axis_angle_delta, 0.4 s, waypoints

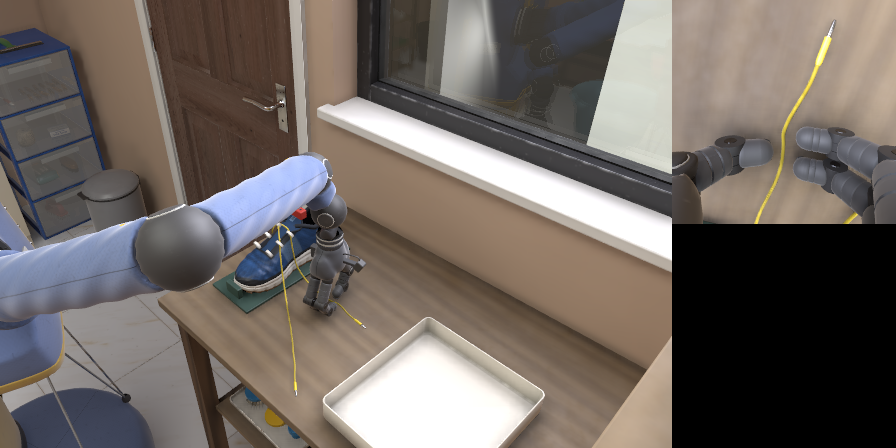R 774 -338 2, 0 0 -100, -85 -53 -1, 19, tips 0 -21 159, 15 20 160, -15 20 160. Base. Camera 374 -1256 961, 33 74 -59, 91 -42 -2

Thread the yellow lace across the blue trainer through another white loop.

position: 0.0 0.0 -0.1; gripper: 0.8; thumb: 0.0 0.5 0.0; index: 0.0 -0.5 0.0; middle: 0.0 -0.5 0.0
base: 0.0 0.0 0.0
